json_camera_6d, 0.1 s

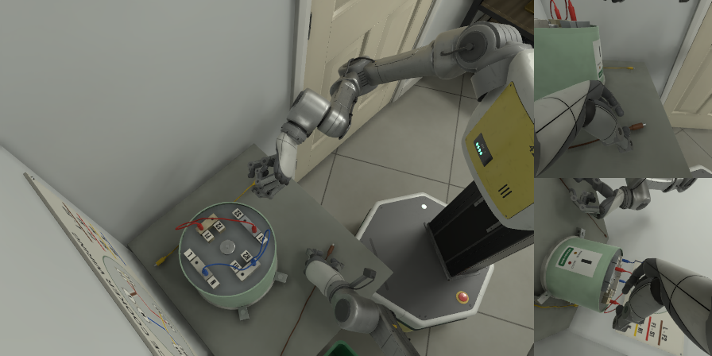R -39 13 957, -85 40 33, 24 86 -45, 13, tips 16 30 122, 18 72 124, 7 47 80, -11 43 71. L 168 221 1077, 30 -11 95, 88 42 -23, 12, tips 16 -31 122, 18 -71 124, 7 -47 80, -11 -43 71. Base. Camera 1820, -2 -45 -90
{"right": {"position": [-0.039, 0.013, 0.957], "rotation": [0.465, 0.302, 0.832, 0.237, 0.863, -0.446], "gripper": 0.013, "thumb": [0.016, 0.030, 0.122], "index": [0.018, 0.072, 0.124], "middle": [0.007, 0.047, 0.080], "ring": [-0.011, 0.043, 0.071]}, "left": {"position": [0.168, 0.221, 1.077], "rotation": [0.370, -0.903, -0.220, 0.881, 0.416, -0.227], "gripper": 0.012, "thumb": [0.016, -0.031, 0.122], "index": [0.018, -0.071, 0.124], "middle": [0.007, -0.047, 0.080], "ring": [-0.011, -0.043, 0.071]}, "base": [0.000, 0.000, 0.000]}

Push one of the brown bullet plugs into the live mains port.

{"right": {"position": [-0.039, 0.013, 0.957], "rotation": [0.465, 0.302, 0.832, 0.237, 0.863, -0.446], "gripper": 0.013, "thumb": [0.016, 0.030, 0.122], "index": [0.017, 0.072, 0.124], "middle": [0.007, 0.047, 0.080], "ring": [-0.011, 0.044, 0.071]}, "left": {"position": [0.179, 0.210, 1.102], "rotation": [0.369, -0.903, -0.220, 0.881, 0.415, -0.228], "gripper": 0.012, "thumb": [0.016, -0.031, 0.122], "index": [0.018, -0.071, 0.124], "middle": [0.007, -0.047, 0.080], "ring": [-0.011, -0.043, 0.072]}, "base": [0.000, 0.000, 0.000]}
